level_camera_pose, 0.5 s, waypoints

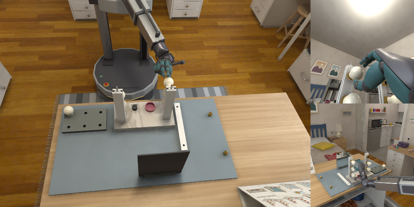R 90 730 632, 6 8 -99, -33 -94 -10, 50, tips 15 15 122, 24 80 123, 7 80 123, -9 31 78, -18 32 69. Base. Camera 973, 4 83 56, 100 -5 0
R523682408506508401467406490050t500500500i500500500m500500500r500500500l500500500 B500500500

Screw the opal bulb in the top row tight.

R523683408502501400567426500050l500500501
